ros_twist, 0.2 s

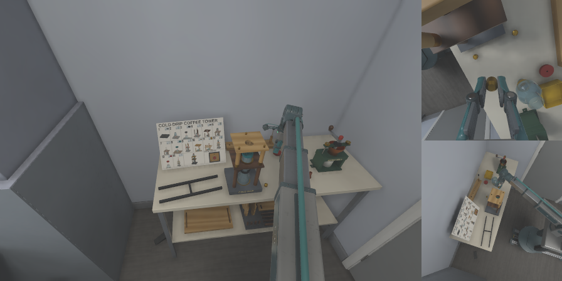R 744 -274 240, 3 10 -99, 94 -34 0, 19. Camera 40 160 921, 76 -9 -64, -11 -99 0

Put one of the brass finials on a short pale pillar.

twist: {linear: {x: 0.007, y: 0.030, z: 0.231}, angular: {x: 0.00, y: 0.00, z: 0.00}}
gripper: {position: 0.009}
